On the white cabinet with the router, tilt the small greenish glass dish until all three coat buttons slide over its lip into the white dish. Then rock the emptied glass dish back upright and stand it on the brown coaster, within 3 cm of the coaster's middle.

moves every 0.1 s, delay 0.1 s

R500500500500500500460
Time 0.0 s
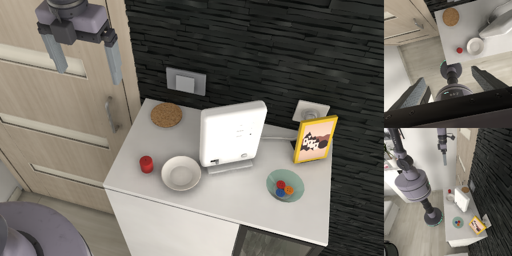C552 R450626379500600500596500473110e423536307

R503502499500500499460
R507505496500499499460
R516511492500498497500
R526518488499498495500
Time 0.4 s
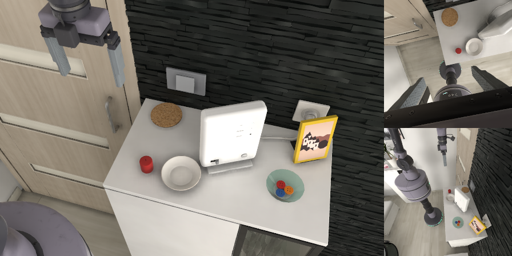C552 R452628378501600500597499474100e423536307

R535523486499497493460
R541527485500496492460
R544530485500496492475
R545530485499496491500
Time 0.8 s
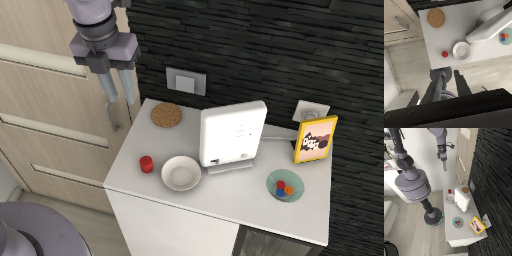C552 R468639372510600499597490479024e426537309

R545530487499496491500
R545530488500496491500
R545531489500496491500
R545531490500496491500
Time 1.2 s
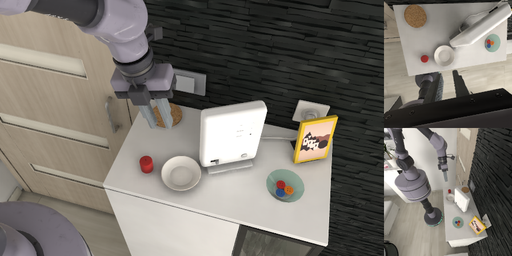C552 R488652366521598499597479485024e433539314

R546531491499496490500
R546531492499496490500
R545531493500496490500
R545532493500495490500
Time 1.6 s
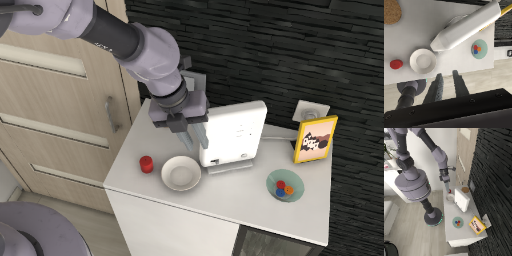C552 R508667363532595500594468491024e445545322

R545532495500495489500
R545532496500495489500
R543533497499495488500
R543533498499494488500
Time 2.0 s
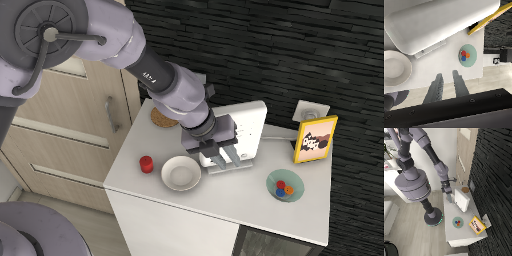C552 R527681360545589501589455498024e459554328

R538532499500494487500
R532530500500494487500
R522522503500494489500
R512514503500496492500
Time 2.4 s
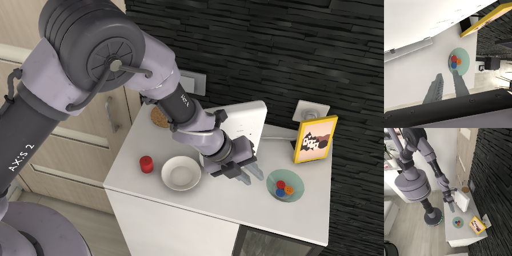C552 R543696359558581505581441506024e472568334

R505507502501498494500
R502502501501499497500
hold
hold
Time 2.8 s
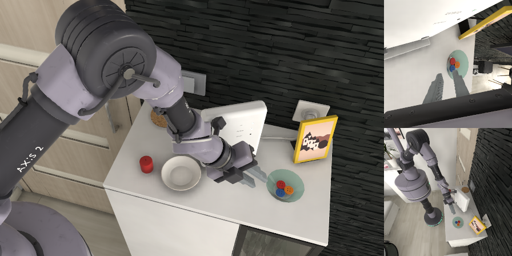C552 R545698360563577507577436508024e475573335

R501500501
R504505501
R507511501
R513516501
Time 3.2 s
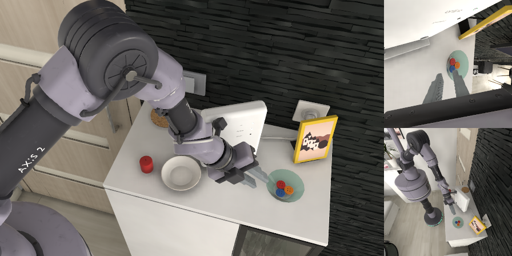C552 R546700360563577507577436508024e476574336

R516520501
R515519501
R511514501
R507509501
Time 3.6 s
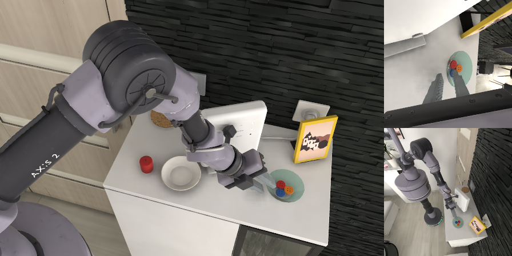C552 R552708360563577507577437508024e481582337

R504505501
hold
hold
hold
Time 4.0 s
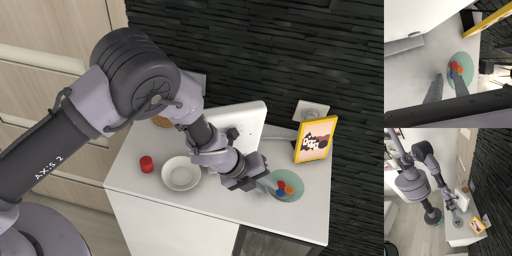C552 R554710361563577507577436508024e482585337

R500500500500500500476
hold
hold
hold
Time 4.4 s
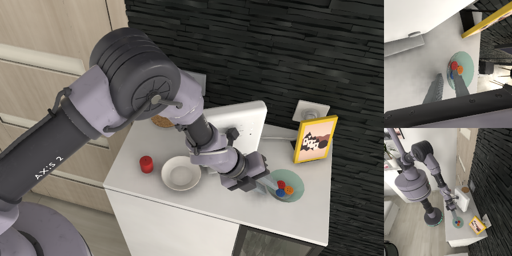C552 R554710361563577507577436508022e482585337

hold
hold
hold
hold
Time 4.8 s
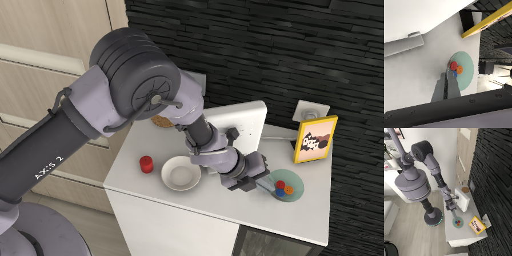C552 R554710361563577507577436508004e482585337

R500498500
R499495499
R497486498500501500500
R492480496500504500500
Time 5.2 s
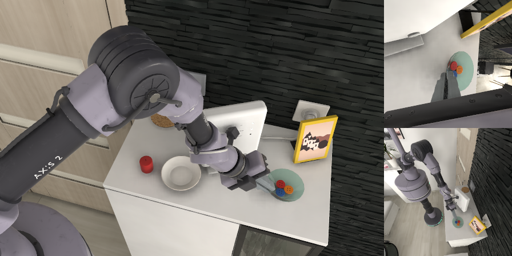C552 R554708361563577507577436508004e482584336

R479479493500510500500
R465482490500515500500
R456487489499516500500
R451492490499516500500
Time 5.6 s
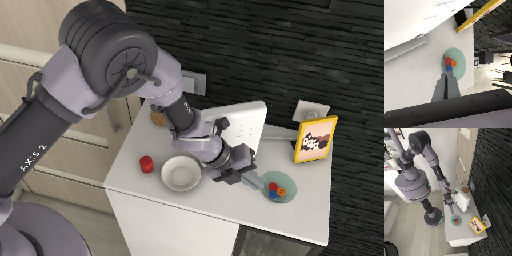C552 R542699357564577498577436495000e475575338

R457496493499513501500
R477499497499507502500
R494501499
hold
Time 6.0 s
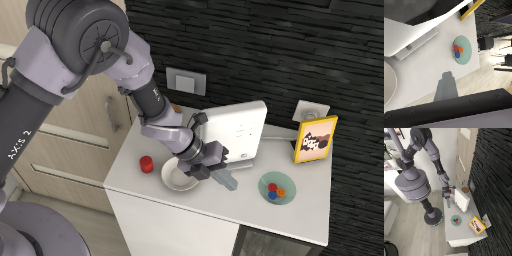C552 R528697355562578488576437485000e466570342

R502500500500499500524
R507500502
R513501503500496500500
R518502505500490500500
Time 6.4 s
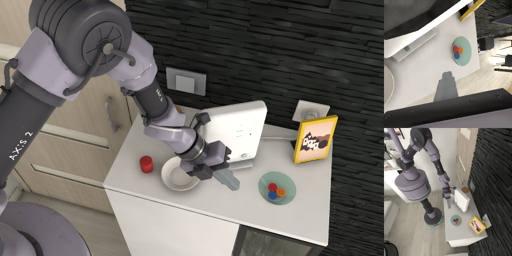C552 R531698356562578489576437486000e467571342

R520503505500485499500
R518506505500484499500
R516509505500485499500
R519515504500491499500
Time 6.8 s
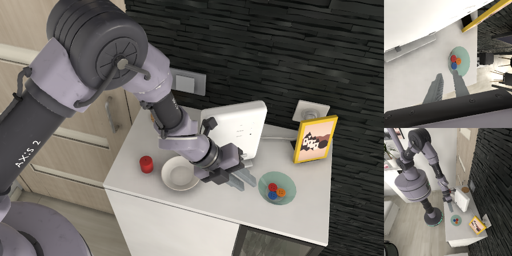C552 R540701358564577503577436505024e474574338

R521519503501496500500
R517519502
R513515501
R508509501
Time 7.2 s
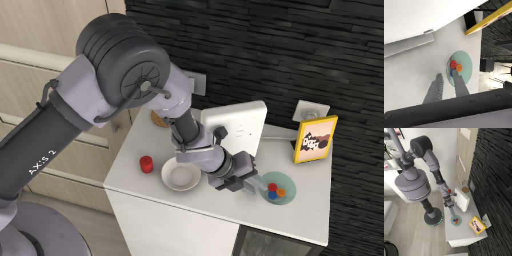C552 R547708359563577505577437507024e479580337

R504505501
hold
hold
hold
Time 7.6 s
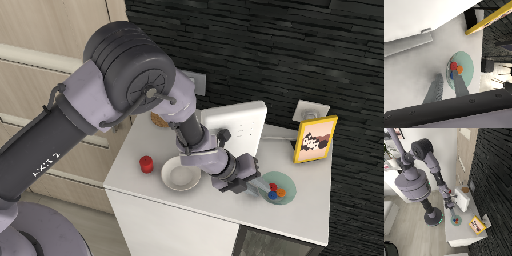C552 R548710359563577506577436507024e481583338

R500500500500500500476
hold
hold
hold
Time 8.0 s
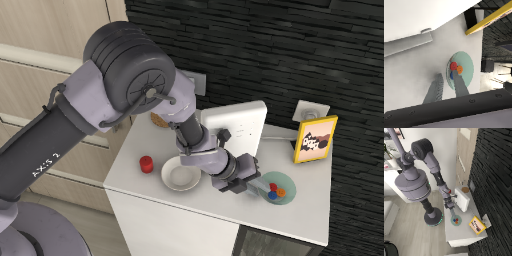C552 R548710359563577506577436507024e481583338

hold
hold
hold
hold
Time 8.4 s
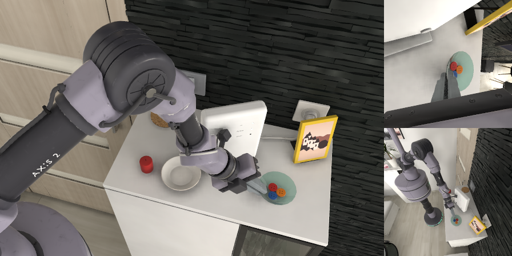C552 R548710359563577506577436507004e481583338

R499498500
R499494500
R496485498500502500500
R490478496500505500500
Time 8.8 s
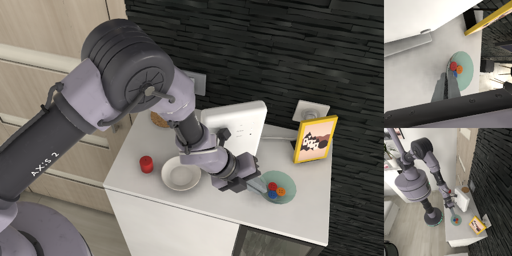C552 R548708359563577506577437506004e480582337

R476477494500511500500
R462481492499517500500
R452487493499518500500
R446492495499517501500
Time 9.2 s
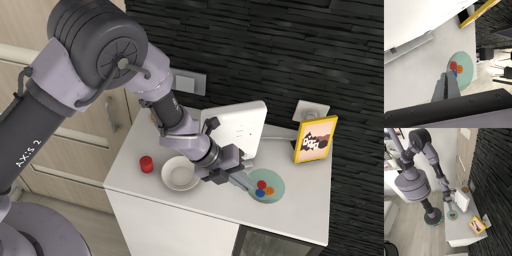C552 R536699356563577494577436492004e472573339

R444494500501516504500
R444494506503515508500
R446494513505514511500
R448494520506514513500
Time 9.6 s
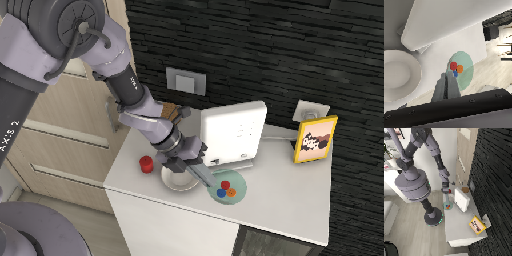C552 R511695357555582483577442472004e458566345

R450495528507514514500
R453496534509513513500
R459496540510513512500
R464497542510513512500
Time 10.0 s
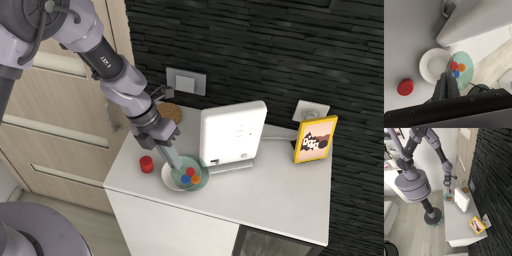C552 R488693372534593484577463448004e446561347

R472499541510511511500
R480501537510508510500
R488502527507505507500
R494503516504502504500
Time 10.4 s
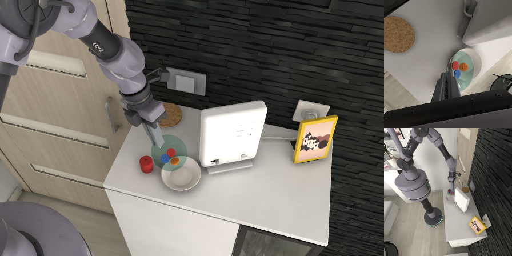C552 R479693386521597492573479435004e445562349

R497503508503501502500
hold
hold
hold
